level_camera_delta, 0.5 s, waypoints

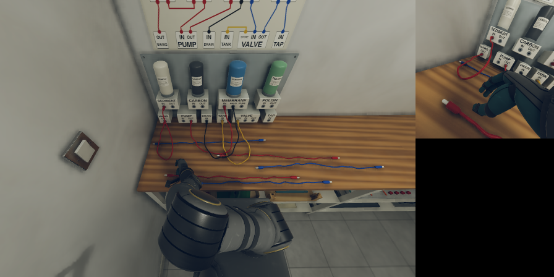R -155 660 317, -43 89 17, -2 -20 98, 26, tips 13 20 105, 20 58 105, 5 59 106. Base. Head 0 52. Camera 1539, 0 79 62, 100 0 0

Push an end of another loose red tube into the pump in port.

R495513483500507505501t500500500i500499500m500500500 B500499500
